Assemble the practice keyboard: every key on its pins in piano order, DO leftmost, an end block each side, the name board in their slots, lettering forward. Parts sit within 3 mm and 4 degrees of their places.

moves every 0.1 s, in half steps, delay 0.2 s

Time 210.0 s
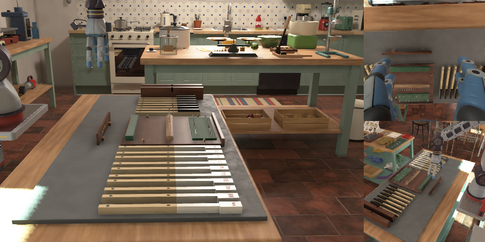C518 R428555588501600500496500600126t518426647i518574647m482574647r482426647e351446558

hold
R510506486t500504500i500496500m500496500r500504500
R530516466t500507500i500493500m500493500r500507500
R549528443t500510500i500491500m500491500r500509500
R561534427t500510500i500490500m500490500r500510500
R568538418t500508500i500490500m500490500r500510500
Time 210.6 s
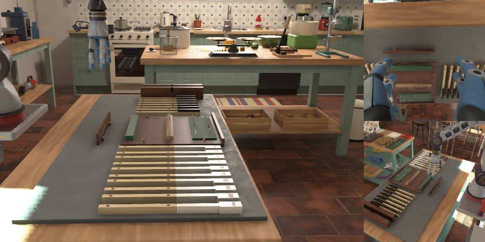C518 R432557583501600500496500600120t518432647i518568647m482568647r482432647e353446559

R567538416t500506500i500489500m500489500r500510500
R568538418t500505500i500489500m500489500r500511500
R570538418t500506500i500489500m500489500r500511500
R569538416t500507500i500489500m500489500r500511500
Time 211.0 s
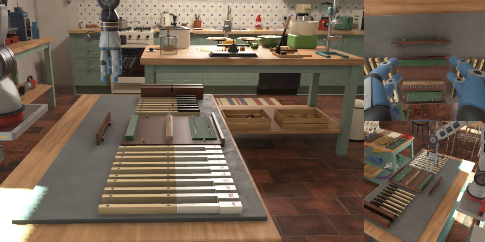C518 R445565567500600501496499600096t518443647i518555647m482555647r482445647e366448559

R569538416t500508500i500489500m500489500r500511500
R570538418t500508500i500489500m500489500r500511500
R570540418500502500500t500508500i500489500m500489500r500511500
R568538418t500508500i500489500m500489500r500511500
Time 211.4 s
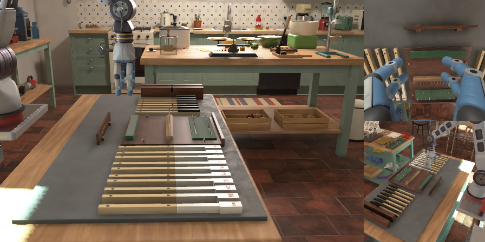C518 R459572549500600500496500600074t518452647i518541647m482541647r482458647e382452555

R570538418t500508500i500488500m500488500r500511500
R570538418498500498500t500509500i500488500m500488500r500512500
R569540416t500510500i500488500m500488500r500512500
R568538418t500511500i500494500m500494500r500506500
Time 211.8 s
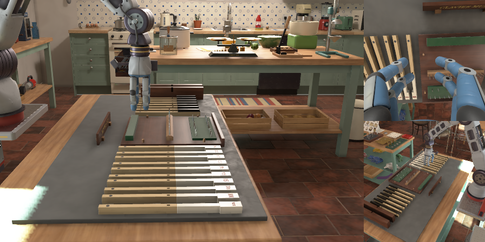C518 R473580532500600501497499600050t518462647i518528647m482528647r482471647e398460547

R568538418t500511499i500494499m500494499r500506499
R568538418t500511499
R569540416t500506500
R568540418t500505500i500499500m500499500r500502500
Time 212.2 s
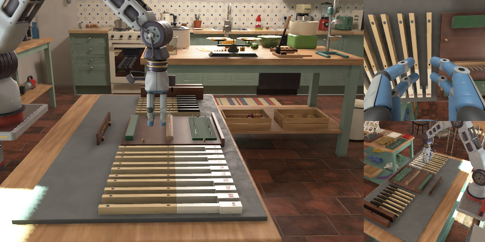C518 R487588514500600500497500600027t518476647i518518647m482518647r482481647e411471538

R566540420t500501500i500499500m500499500
R555536432t500505498i500491497m500491497r500509497
R543530448t500501500i500500501m500500501r500501500
R528518468t500503499i500497499m500497499r500503499
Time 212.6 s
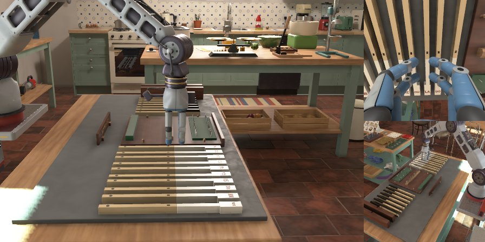C518 R500596497500600500497500600019t518481646i518516646m482516646r482484646e423485528

Rt500506498i500492497m500492497r500507497
Rt500500501i500503501m500503501r500497501
R500500500
Ri500507502m500507502
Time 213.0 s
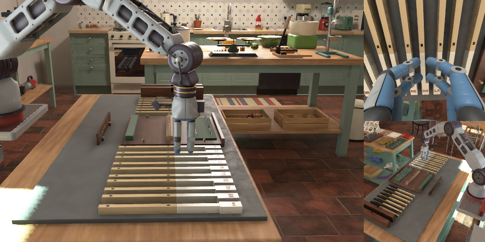C518 R505599491500600500497500600006t518487645i518509644m482509644r482490644e428493523

R498512498
R492530497
R489540495500498500500
R491534495
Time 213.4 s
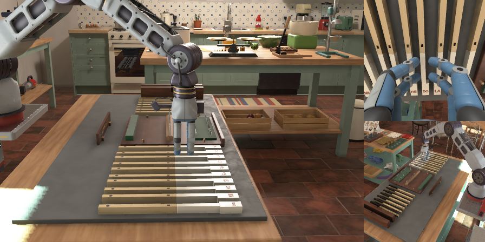C518 R505601491500600500497500600016t518484647i518516646m482516646r482484646e428493523

R495524497
R498518498
R500516500
R500514500
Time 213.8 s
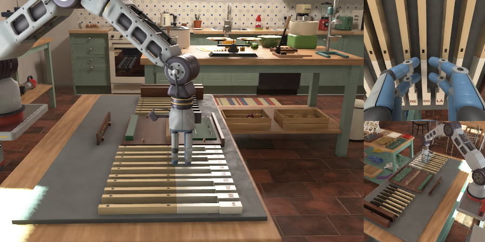C518 R503608490500600500496500600017t518484647i518516646m482516646r482484646e429496522

R500512500
hold
hold
Rt500503500i500498500m500498500r500501501
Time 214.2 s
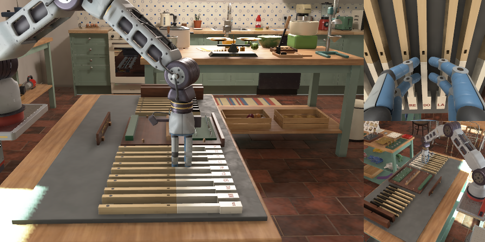C518 R503610490500600500496500600017t518484647i518516646m482516646r482485646e430497521

Rt500505500i500495500m500495500r500504501
Rt500505500r500504500
Rt500506500i500495500m500495500r500506500
Rt500504498i500496498m500495498r500505498
Rt500509495i500487494m500487494r500514494
Rt500515492i500479489m500478489r500521489
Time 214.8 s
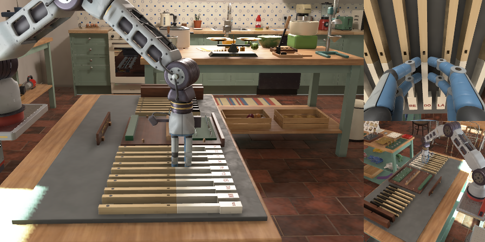C518 R503610490500600500496500600010t518488648i518514647m482514647r482488647e430497521

Rt500516492i500477488m500477488r500523488
R500496500i500478489m500478489
R500486500r500522489
R500474500
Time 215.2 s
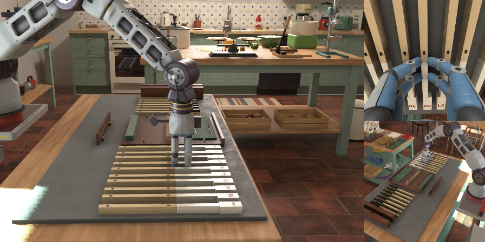C518 R503610490500600500496500600007t518489646i518512646m482512646r482489646e430497521

R500470500
R500472500
R500482500
hold
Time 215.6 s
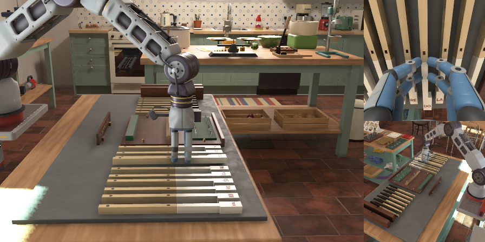C518 R503605490501600500496500600007t518489646i518512646m482512646r482489646e429495522

hold
R500496500
R500470502
R501444510
R499434536
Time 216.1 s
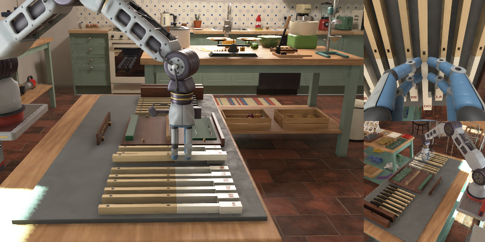C518 R503604490500600500496500600007t518489646i518512646m482512646r482489646e428494522

R499446565500500502500
R499468593500502502500
R498492605
R495502614500502502500
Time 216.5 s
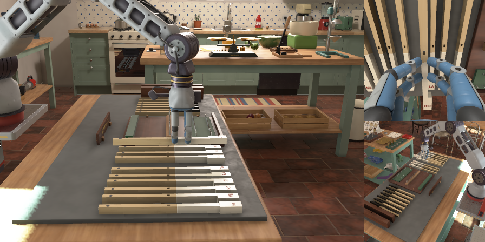C518 R503592498500600500496500600007t518489646i518512646m482512646r482489646e425487527

R497504613
R497506611500502500500
R498506605
R498504587
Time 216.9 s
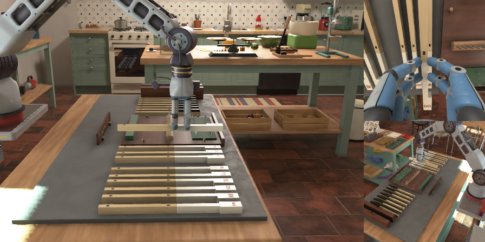C518 R503592520500600500498500600007t518489646i518512646m482512646r482489646e424482539

R499508565
R499504534
hold
hold
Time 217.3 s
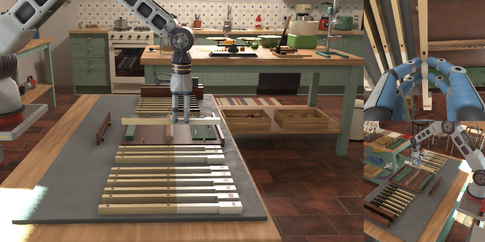C518 R503593538500600499498501600007t518489646i518512646m482512646r482489646e424480548

R500500500
hold
R500506500500498502500
R500512498500496502500
R500512498
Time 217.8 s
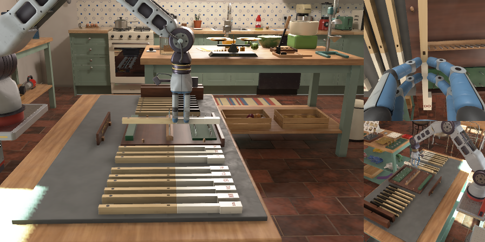C518 R503593540500600500498500600007t518489646i518512646m482512646r482489646e424480549

R500508500
R500510500
R500516500
R500518500
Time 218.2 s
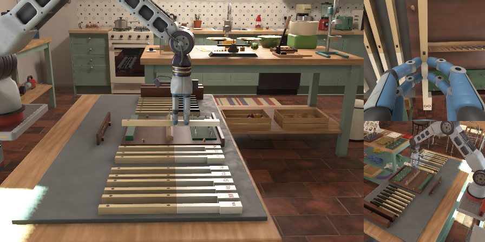C518 R503595540499600500497500600007t518489646i518512646m482512646r482489646e425482548

R500518500
R500516500
R500516500
R500514500
